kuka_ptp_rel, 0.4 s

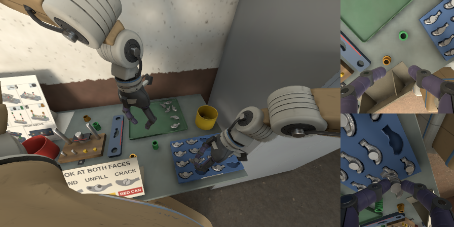R joints 109 7 -115 106 -37 17 8, 295 18 908, -19 39 -90, -98 -13 15, 13, tips 0 -17 145, 0 12 146. L joints 143 32 -119 133 -61 32 -82, 286 230 1025, -1 0 -100, 0 -100 0, 31, tips 0 24 146, 0 -24 147. Torso joints 479. Base. Head 25 47. Camera 95 34 1348, 62 28 -73, 42 -91 0

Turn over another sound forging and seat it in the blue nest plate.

R: PTP_REL {A1 1.78, A2 -12.71, A3 -3.78, A4 -11.92, A5 -10.52, A6 11.81, A7 3.03}
R: GRIP(0.3)
L: PTP_REL {A1 -0.01, A2 -0.11, A3 0.05, A4 -0.04, A5 0.02, A6 0.03, A7 0.09}
